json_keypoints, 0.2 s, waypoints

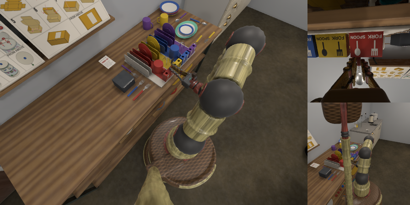R 498 -215 104, 95 33 -1, -33 95 -1, 13. Base. Camera 28 161 839, 36 -17 -92, -44 -90 0
{"arm": {"points": [384.7, -254.2, 105.5, 503.6, -230.8, 104.2, 492.8, -199.6, 104.0]}, "base": [0.0, 0.0, 0.000]}

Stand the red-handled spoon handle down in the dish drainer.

{"arm": {"points": [384.6, -254.5, 105.8, 505.6, -237.3, 104.6, 490.6, -193.7, 104.3]}, "base": [0.0, 0.2, 0.000]}
